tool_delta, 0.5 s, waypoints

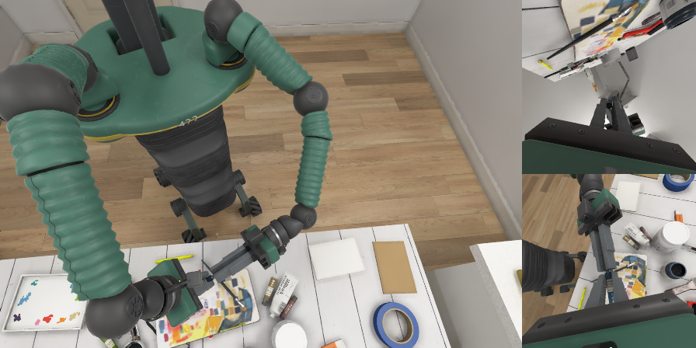R -107 671 53, 32 92 22, 57 -1 -82, 15. L -79 682 72, -83 -1 -56, 45 -60 -66, 14. Base. Camera 1590, 3 89 45, 100 -3 0

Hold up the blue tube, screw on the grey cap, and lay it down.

R500500500500500500498 L499500500500500501512
